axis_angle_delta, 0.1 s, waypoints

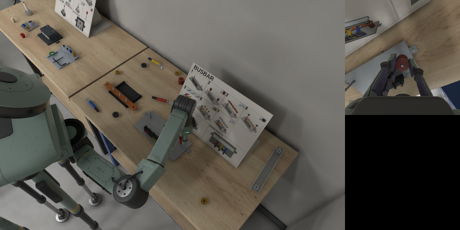R 663 -128 70, 0 0 -100, -17 -98 0, 29. Base. Camera 368 -636 1086, 25 52 -82, 90 -43 0

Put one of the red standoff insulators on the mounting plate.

position: 0.0 0.0 -2.0; gripper: 1.9
base: 0.0 0.0 0.0
